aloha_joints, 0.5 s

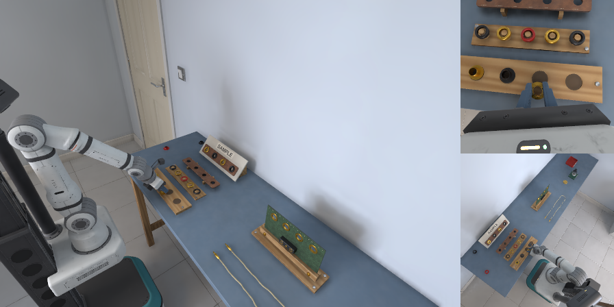R joints 14 -11 144 29 23 132, 412 -41 45, 46 8 -88, 18 -98 0, 22. Torso joints 318. Base. Camera 80 -942 883, 53 64 -56, 78 -63 2
[0.237, -0.193, 2.518, 0.503, 0.408, 2.301, 0.20, 0.318, 0.000, 0.000, 0.000]

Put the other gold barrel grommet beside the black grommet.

[0.217, -0.104, 2.425, 0.410, 0.459, 2.414, 0.00, 0.318, 0.000, 0.000, 0.000]
